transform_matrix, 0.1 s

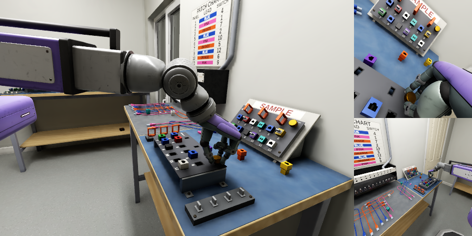R 683 -136 62, -1 1 -100, 100 5 -1, 12, tips 14 33 121, 24 61 122, 4 59 122, -8 29 70, -16 31 61. Base. Camera 488 -483 285, 23 93 -29, 97 -24 2
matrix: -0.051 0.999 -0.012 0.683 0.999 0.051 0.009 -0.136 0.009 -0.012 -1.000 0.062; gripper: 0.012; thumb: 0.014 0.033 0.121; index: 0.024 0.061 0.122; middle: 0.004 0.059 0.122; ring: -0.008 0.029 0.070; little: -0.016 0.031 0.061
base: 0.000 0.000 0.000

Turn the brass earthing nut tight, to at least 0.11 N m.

matrix: 0.439 0.898 0.000 0.682 0.898 -0.439 0.004 -0.135 0.004 -0.001 -1.000 0.062; gripper: 0.000; thumb: 0.018 0.056 0.111; index: 0.021 0.044 0.117; middle: 0.006 0.046 0.116; ring: -0.008 0.028 0.066; little: -0.017 0.031 0.058
